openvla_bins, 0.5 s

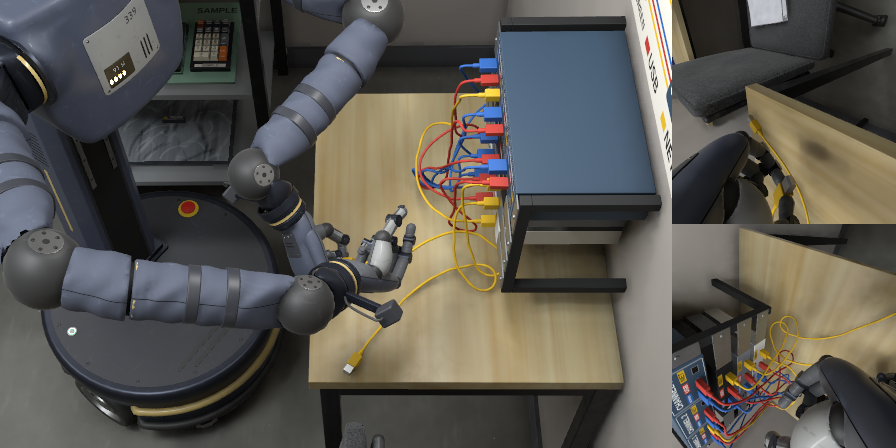R 94 0 1392, 43 -82 39, 34 54 77, 15, tips 15 26 124, 15 68 125, 6 44 74, -10 40 66, -22 39 60. L 21 61 1554, 80 14 58, 10 -99 10, 4, tips 18 -33 106, 18 -59 108, 7 -45 63, -10 -42 56, -22 -42 51. Camera 1394, -3 -55 -84

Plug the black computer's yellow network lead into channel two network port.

120 135 158 102 117 66 39 128 128 128 128 128 128 128 128 128 128 128 128 128 128 128 134 113 127 163 169 177 0 128 128 128 128 128 128 128 128 128 128 128 128 128 128 128
